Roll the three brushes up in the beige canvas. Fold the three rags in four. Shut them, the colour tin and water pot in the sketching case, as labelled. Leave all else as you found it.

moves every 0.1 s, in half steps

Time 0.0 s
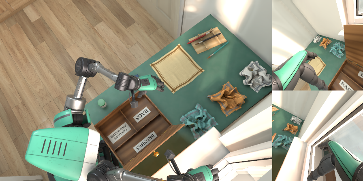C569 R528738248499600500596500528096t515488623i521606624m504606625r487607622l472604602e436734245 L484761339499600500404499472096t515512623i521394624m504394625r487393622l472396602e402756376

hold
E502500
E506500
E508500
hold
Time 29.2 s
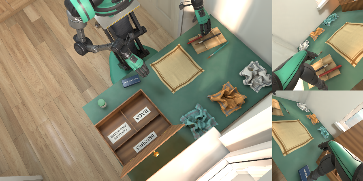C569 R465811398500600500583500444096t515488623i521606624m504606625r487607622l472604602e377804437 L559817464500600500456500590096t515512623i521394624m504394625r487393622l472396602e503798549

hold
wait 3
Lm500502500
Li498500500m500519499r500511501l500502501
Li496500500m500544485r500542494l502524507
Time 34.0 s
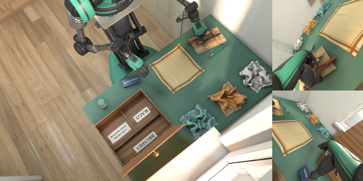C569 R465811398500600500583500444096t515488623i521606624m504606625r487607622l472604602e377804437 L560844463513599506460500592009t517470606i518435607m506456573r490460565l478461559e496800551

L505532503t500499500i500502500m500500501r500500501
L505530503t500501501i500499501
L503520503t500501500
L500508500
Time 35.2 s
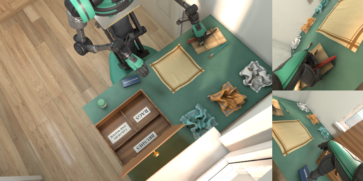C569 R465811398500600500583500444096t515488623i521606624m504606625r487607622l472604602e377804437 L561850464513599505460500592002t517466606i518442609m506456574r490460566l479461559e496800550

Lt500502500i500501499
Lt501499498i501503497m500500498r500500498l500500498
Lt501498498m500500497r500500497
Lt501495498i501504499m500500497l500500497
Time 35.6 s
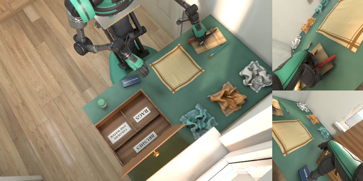C569 R465811398500600500583500444096t515488623i521606624m504606625r487607622l472604602e377804437 L561850464513599506460500592001t518466605i519443607m506456572r490460564l479460558e496800550

Lm500500497r500500497
Lt500497499m500500497r500500497l501499498
Lt500496499i500504498m500500497l501499498
L500498500m500500497r500500497l500499498
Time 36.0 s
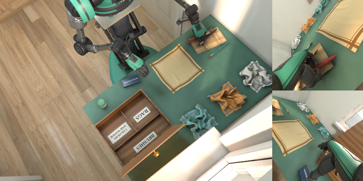C569 R465811398500600500583500444096t515488623i521606624m504606625r487607622l472604602e377804437 L561850464513599506460500592001t518466606i519443608m506456568r490460561l479460555e496800550

L500492500
L500484500m500500497r500499498l500500498
L500480500
L500480500
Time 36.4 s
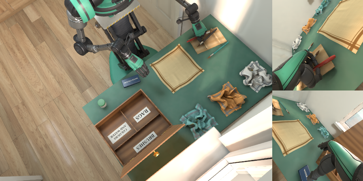C569 R465811398500600500583500444096t515488623i521606624m504606625r487607622l472604602e377804437 L561847464513599505460500592001t518466606i518443608m506456565r490459558l479459553e496800551

L500480500m500499499r500499499l500499499
L500478500
L500472500e502502499
L500466500
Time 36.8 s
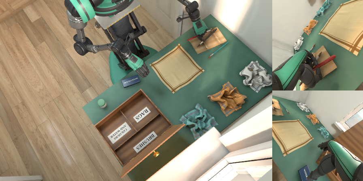C569 R465811398500600500583500444096t515488623i521606624m504606625r487607622l472604602e377804437 L561842464513599506460500592001t518466606i518443608m506455564r490458558l478458552e497799551

L500464500
L502464499
L500478500
L500492500
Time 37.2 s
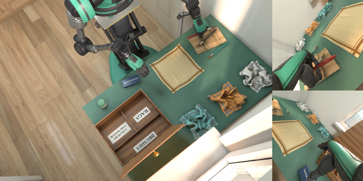C569 R465811398500600500583500444096t515488623i521606624m504606625r487607622l472604602e377804437 L561836464513599506460500592001t518466606i518443608m506455564r490458558l478458552e498799551

hold
hold
L479494478498498501500
L460490458498494501500
L450488446498492504500
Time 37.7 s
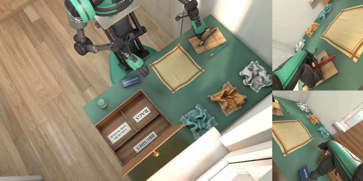C569 R465811398500600500583500444096t515488623i521606624m504606625r487607622l472604602e377804437 L558835460512599505459500591001t518466606i518443608m506455564r490458558l478458552e497800549

L450490446498492504500
L451490444498492504500
L451494444497492503500
L451496444497492503500
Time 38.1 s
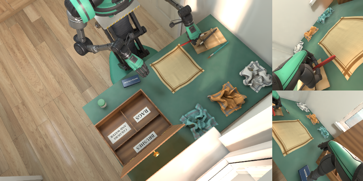C569 R465811398500600500583500444096t515488623i521606624m504606625r487607622l472604602e377804437 L547833449509600504453500588001t518466606i518443608m506455564r490458558l478458552e494804541

L451496444498492504500
L451498444498492504500
L451500444497492503500e497506466
L451502444497492503500e510502471
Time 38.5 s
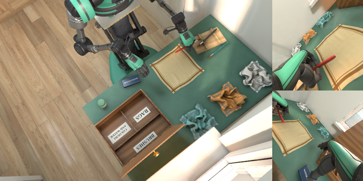C569 R465811398500600500583500444096t515488623i521606624m504606625r487607622l472604602e377804437 L537833437506600503448501586001t518466606i518443608m506455564r490458558l478458552e491806532

L454504445497492503500e518500472
L454508445498492504500e514500467
L454512445498492504500e516498466
L454516445498492504500e512498464
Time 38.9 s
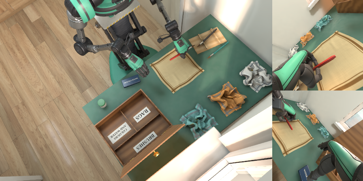C569 R465811398500600500583500444096t515488623i521606624m504606625r487607622l472604602e377804437 L527835426504600502443500582001t518466606i518443608m506455564r490458558l478458552e494806526

L455520446497492503500e515498464
L458528449497492503500e510498465
L462536454497492503500e512498467
L469550463498492504500e511496475
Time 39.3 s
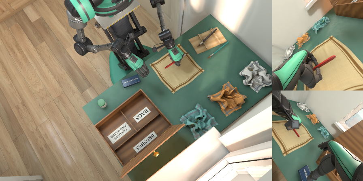C569 R465811398500600500583500444096t515488623i521606624m504606625r487607622l472604602e377804437 L518840415502600501439500579001t518466606i518443608m506455564r490458558l478458552e496806518

L480556475498492504500e517496486
L491542489497494503500e512496495
L497524497e506498501
L500512500
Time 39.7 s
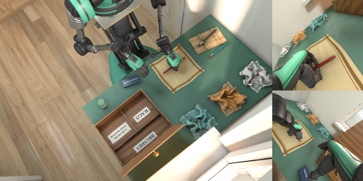C569 R465811398500600500583500444096t515488623i521606624m504606625r487607622l472604602e377804437 L515849412500600500435500576001t518466606i518443608m506455564r490458558l478458552e498805516

L500510500
L500510500
L498510501
L500506500
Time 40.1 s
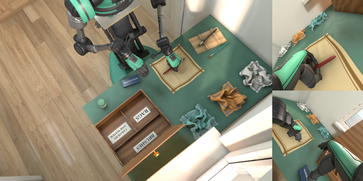C569 R465811398500600500583500444096t515488623i521606624m504606625r487607622l472604602e377804437 L515851412500600500435500576001t518466606i518443608m506455564r490458558l478458552e498805517

hold
L500500500
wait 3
Lt500497499m500500501
Lt500501500i500499499m500501504r500500503l500500501
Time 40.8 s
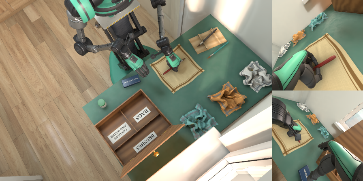C569 R465811398500600500583500444096t515488623i521606624m504606625r487607622l472604602e377804437 L515852412500600500435500576001t518466606i518443608m506455565r490458558l478458552e498805517

Lt500503501i499495500m500500506r500501504l501502505
Lt500505502i499493500m500501505r500501507l501502507
Li499494500
Lt500502500i499495500m500500502r500500504l500501503
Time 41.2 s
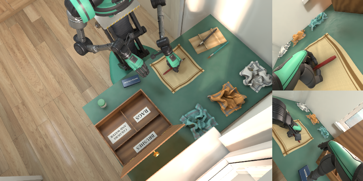C569 R465811398500600500583500444096t515488623i521606624m504606625r487607622l472604602e377804437 L515852412500600500435500576008t518470607i518436608m506457570r490459565l479461559e498805517

Li500498500m500500504
Lt500501499i500501500
L500494500i500501500
L500482500
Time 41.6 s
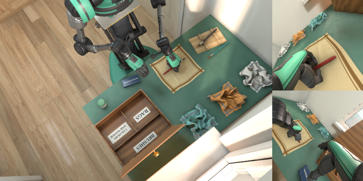C569 R465811398500600500583500444096t515488623i521606624m504606625r487607622l472604602e377804437 L515851412500600500435500576009t518470606i518436608m507457574r490459566l479461559e498805517

L500472500
L500468500
L500474500
hold
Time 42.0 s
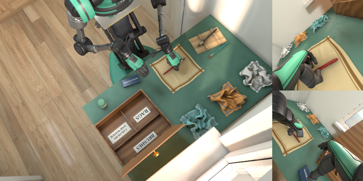C569 R465811398500600500583500444096t515488623i521606624m504606625r487607622l472604602e377804437 L515846412500600500435500576009t518471606i518436608m507457574r490459566l479461559e499805516

hold
hold
L520474517
L541450536500498500500
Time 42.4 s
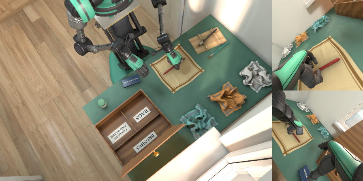C569 R465811397500600500583500444096t515488623i521606624m504606625r487607622l472604602e377804437 L518842414500600500435500576010t518471606i518436608m507457574r490459566l479461559e499805517

L558446551
L562460555
L566470557
L567476559500498500500
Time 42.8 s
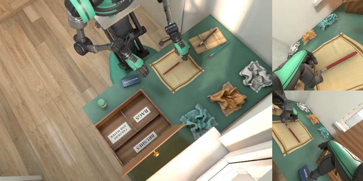C569 R465811398500600500583500444096t515488623i521606624m504606625r487607622l472604602e377804437 L529835424500600500435500576010t518471606i518436608m507457574r490459566l479461559e506803526

L570480559
L570484559502498499500t500501500i500499500
L570486559e531474550
L568488560500498500500e529472551
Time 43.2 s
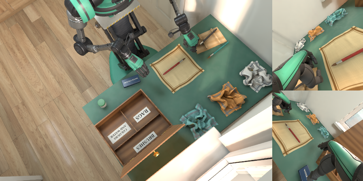C569 R465811398500600500583500444096t515488623i521606624m504606625r487607622l472604602e377804437 L545831437500600500434500575011t518471606i518435608m506456574r490459566l479461559e511799537

L570494562
L570496562500498500500t500501500i500499500
L571498560
L570502559500498500500
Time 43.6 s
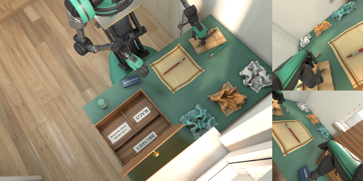C569 R465811398500600500583500444096t515488623i521606624m504606625r487607622l472604602e377804437 L560831450500600500433500574012t518472606i518434608m506456574r490459566l479461559e516793547

L570506559
L570510559500498500500
L569518557
L564526551500498500500
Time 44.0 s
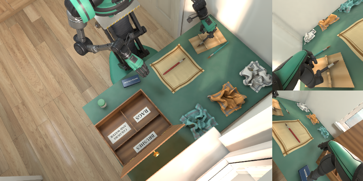C569 R465811398500600500583500444096t515488623i521606624m504606625r487607622l472604602e377804437 L574834461500600500432500573012t518472606i518434608m506456574r490459566l479461559e518788554

L540520532
L515508511
hold
hold
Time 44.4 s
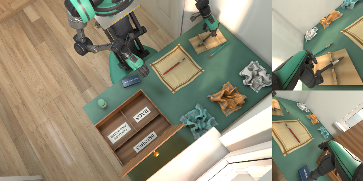C569 R465811398500600500583500444096t515488623i521606624m504606625r487607622l472604602e377804437 L577836464500600500432500573012t518472606i518434608m506456574r490459566l479461559e518787555

hold
L500512500i500501500
L500524500t500497499i500503499m500500499r500500499l500500499
L498532501t499500500i500501500m499500500r500501500l500499500
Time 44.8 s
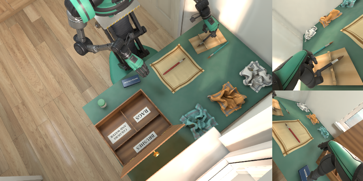C569 R465811398500600500583500444096t515488623i521606624m504606625r487607622l472604602e377804437 L577839464500600500432500573010t518471606i518435607m506456574r490459565l479461559e518787555

L498530501t500499500l500500501
L498532501m500500501l500500501
L500532500
L500530500
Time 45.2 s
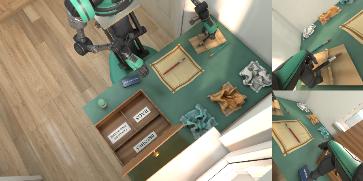C569 R465811398500600500583500444096t515488623i521606624m504606625r487607622l472604602e377804437 L577846464500600500432500573010t518471606i518435608m506457574r490460566l478461560e516789554

L500528500
L500518500
hold
hold
Lt500498500i500503500
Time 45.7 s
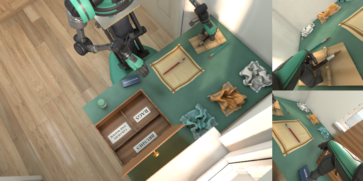C569 R465811398500600500583500444096t515488623i521606624m504606625r487607622l472604602e377804437 L577849464500600500432500573010t518471606i518435608m506457574r490460566l478461560e516790553

Lt500495500i501505500
hold
Li501505500
Li500505500
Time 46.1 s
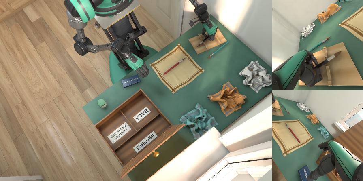C569 R465811398500600500583500444096t515488623i521606624m504606625r487607622l472604602e377804437 L577849464500600500432500573002t518466606i519440608m506457574r490460566l478461560e516790553

Lt500499500i500505500
Lt500501500i500501500
Lt500500499i500502498m500500499r500499499l500500499
Lt500498498i500503497m500500497r500500497l501500497
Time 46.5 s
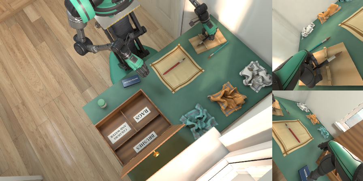C569 R465811398500600500583500444096t515488623i521606624m504606625r487607622l472604602e377804437 L577849464500600500432500573002t518467606i518442608m506457574r490460566l478461560e516790553

Li500503498
Lt500496499i500503499m500500497r500500497
Lt500497499m500500497r500500497l501500497
Lm500500497
